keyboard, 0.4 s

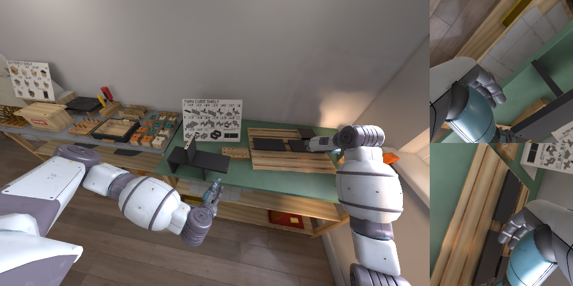R 545 534 485, 65 68 33, -70 36 62, 65, tips 21 15 153, 30 101 154, 6 101 154. L 15 630 346, 41 0 91, -2 -100 1, 50, tips 21 -23 154, 30 -93 154, 6 -94 154. Base. Camera 755, 0 71 71, 100 0 0

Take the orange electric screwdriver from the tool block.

R> d80 r19 s20 e10 j12
